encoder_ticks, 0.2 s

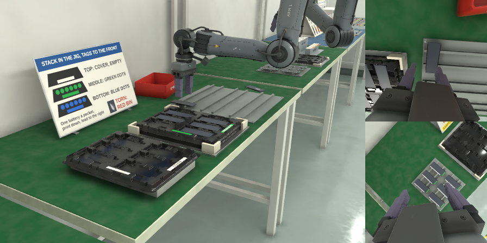R joints -2 0 28 124 2 -94 -2, 427 -459 228, 41 -23 -88, -46 -89 2, 94. L joints -2 2 14 100 6 -98 -18, 406 362 58, 0 2 -100, 5 -100 -2, 50. Torso joints 550. Base. Camera -517 1457 481, 60 -71 -36, -76 -65 1
2024,2050,2362,3459,2066,979,2031,94,2024,2065,2209,3186,2120,930,1848,50,550,0,0,2048

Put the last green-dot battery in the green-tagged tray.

2024,2050,2362,3459,2066,979,2030,94,2041,2063,2192,3169,2148,928,1899,50,550,0,0,2048
